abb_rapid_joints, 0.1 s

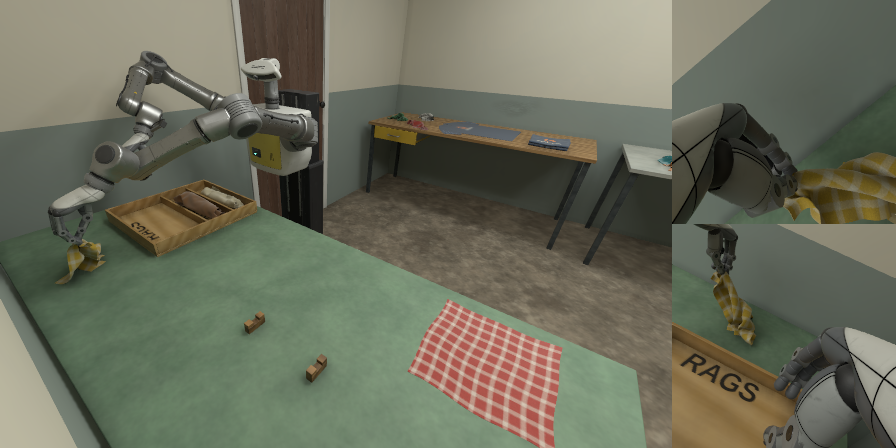R joints 122 68 -117 111 -98 36 -103, 606 -139 990, 4 25 -97, 100 5 5, 38, tips 14 24 134, 25 78 135, 7 78 136, -11 78 132. L joints 107 37 -120 67 85 -29 61, 900 143 963, 15 -2 -99, -98 11 -15, 0, tips 19 -49 131, 23 -62 137, 6 -51 132, -12 -52 132. Torso joints 604. Base. Camera 1033 1089 1410, -70 -51 -50, -60 80 3
T_ROB_R: MoveAbsJ [121.8,67.9,-117.3,111.1,-98.3,35.9,-102.9], vmax, fine, tool0;
T_ROB_R: g_MoveTo 37.9;
T_ROB_R: Set_thumb [14.2,23.6,133.9];
T_ROB_R: Set_index [24.5,77.7,135.4];
T_ROB_R: Set_middle [6.9,77.8,135.7];
T_ROB_R: Set_ring [-11.5,78.1,131.5];
T_ROB_L: MoveAbsJ [106.6,36.8,-120.1,66.9,85.1,-29.4,60.8], vmax, fine, tool0;
T_ROB_L: g_MoveTo 0.0;
T_ROB_L: Set_thumb [18.6,-49.3,131.4];
T_ROB_L: Set_index [23.0,-62.1,136.7];
T_ROB_L: Set_middle [6.0,-51.4,132.1];
T_ROB_L: Set_ring [-11.7,-52.1,131.7];
Set_torso [603.8];
Set_base [0.0,0.0,0.0];

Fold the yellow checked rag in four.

T_ROB_R: MoveAbsJ [119.5,69.3,-116.2,109.2,-96.3,31.1,-105.2], vmax, fine, tool0;
T_ROB_R: g_MoveTo 41.2;
T_ROB_R: Set_thumb [14.3,22.5,133.9];
T_ROB_R: Set_index [24.5,79.7,135.4];
T_ROB_R: Set_middle [6.9,79.8,134.7];
T_ROB_R: Set_ring [-11.5,80.1,131.5];
T_ROB_L: MoveAbsJ [111.2,39.0,-120.5,70.2,87.2,-30.9,60.3], vmax, fine, tool0;
T_ROB_L: Set_thumb [20.5,-71.1,120.5];
T_ROB_L: Set_index [21.1,-39.7,127.6];
T_ROB_L: Set_middle [5.9,-49.4,131.0];
T_ROB_L: Set_ring [-11.7,-52.0,131.7];
